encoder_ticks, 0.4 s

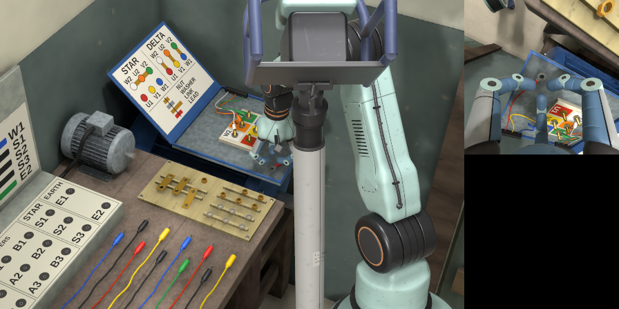R joints -6 17 112 -1 40 -33, 421 46 34, 0 1 -100, 77 63 1, 20, tips 0 -19 132, 15 8 132, -15 9 132. Torso joints 166. Base. Camera -847 685 1344, 68 -28 -67, -37 -93 2
1983,2241,3321,2039,2505,1671,20,0,-19,132,15,8,132,-15,9,132,166,0,0,2048

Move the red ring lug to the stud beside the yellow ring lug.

1983,2267,3312,2046,2511,1646,23,0,-19,133,17,9,133,-17,10,133,166,0,0,2048
